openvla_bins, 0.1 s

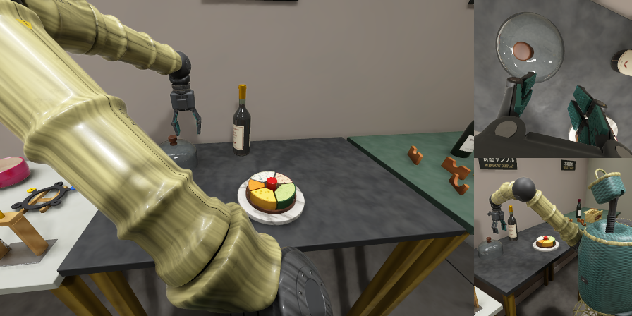R -195 -114 755, 2 85 52, 99 -10 12, 70. Base. Head -70 32. Camera 492, 0 -85 -52

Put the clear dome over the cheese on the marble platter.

113 125 135 128 128 128 159 128 128 128 128 128
